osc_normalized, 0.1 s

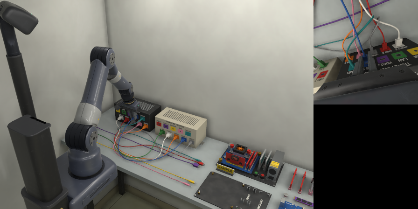R 576 117 894, 25 0 -97, 0 100 0, 15. Base. Camera -652 -841 1825, 74 47 -48, 54 -84 -1

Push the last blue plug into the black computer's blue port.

[0.016, 0.000, -0.001, 0.000, 0.000, 0.000, 1.00, 0.000, 0.000, 0.000]
